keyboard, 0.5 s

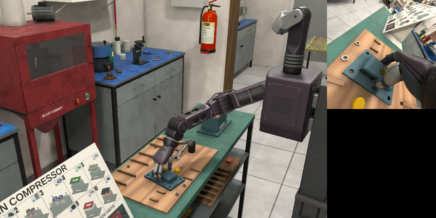R 4 744 1082, 1 100 1, -66 1 -75, 44, tips 13 12 106, 19 68 106, 5 68 105, -8 36 47, -18 35 43. Base. Camera 775, 0 39 92, 100 0 0

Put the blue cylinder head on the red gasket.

> z8 thumb -1 -17 0 index 0 11 0 middle 0 12 1 ring 0 -2 6 little 1 -2 5
